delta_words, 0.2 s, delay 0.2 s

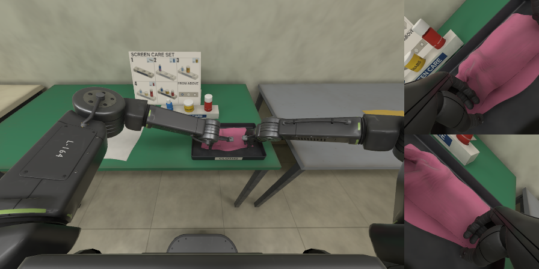R 216 515 386, -1 99 -12, 0 12 99, 14, tips 13 26 104, 20 53 106, 5 53 105, -8 34 56, -18 33 50. L 36 515 378, 0 99 -12, 0 -12 -99, 14, tips 13 -26 105, 20 -53 105, 5 -52 105, -8 -34 55, -18 -33 50. Base. Head 0 49. Camera 535, 0 75 66, 100 0 0

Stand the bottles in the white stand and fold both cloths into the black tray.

R right 1 up 6 near 1 tipaway 0 open 1t500500500i500499500r500500500l500500500 L right 1 up 6 near 3 tipaway 0 open 1t500500500i500499500m500500500r500500500l500500500 B500500500
